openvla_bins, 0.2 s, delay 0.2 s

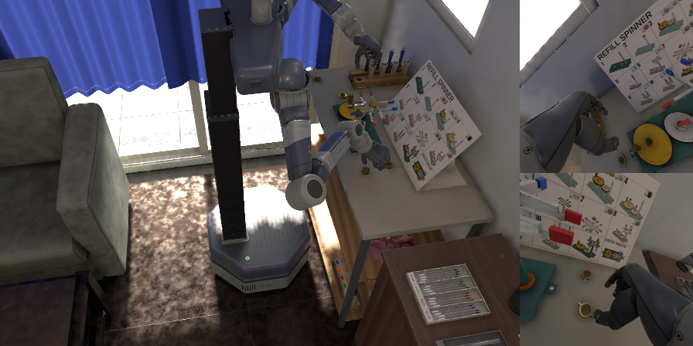R 415 -37 1614, 5 48 87, 99 12 -12, 31, tips 15 15 124, 15 78 125, 7 44 74, -10 41 65, -21 39 59. L 414 -420 1729, 2 66 75, -99 12 -9, 30, tips 15 -15 125, 15 -77 125, 6 -44 73, -10 -40 66, -21 -39 59. Base. Camera 2069, -2 -66 -75

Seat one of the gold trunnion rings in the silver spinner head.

125 130 137 130 130 129 83 128 128 128 128 128 128 128 128 128 128 128 128 128 128 128 128 103 152 128 128 128 86 128 128 128 128 128 128 128 128 128 128 128 128 128 128 128 128 128 128
